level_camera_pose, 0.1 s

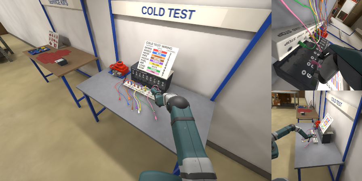R 222 717 793, 59 25 77, -79 0 61, 1, tips 18 35 106, 18 57 108, 7 45 63. Base. Head 15 43. Camera 864, 0 68 73, 100 0 0
R556679448559525577421500561001t500500500i500500500m500500500 B500500500 E500500

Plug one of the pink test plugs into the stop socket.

R556690450559526577421496562000t502516490i504484489
